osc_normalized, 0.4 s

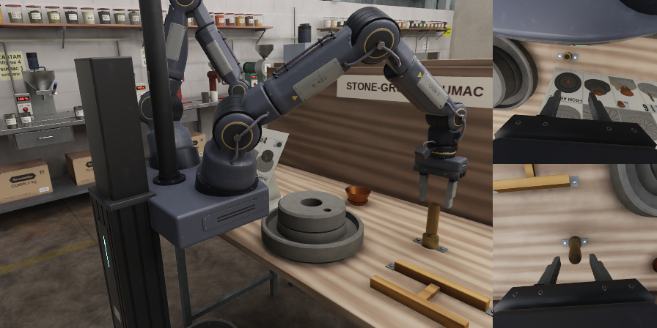R 494 -476 135, 0 0 -100, -1 100 0, 56. L 271 58 191, 0 0 -100, 0 100 0, 52. Base. Camera -425 -869 521, 58 76 -29, 79 -62 -4

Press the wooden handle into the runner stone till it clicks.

[0.000, 0.001, -0.232, 0.000, 0.000, 0.000, -0.01, 0.000, 0.000, 0.000, 0.000, 0.000, 0.000, 0.05, 0.000, 0.000, 0.000]
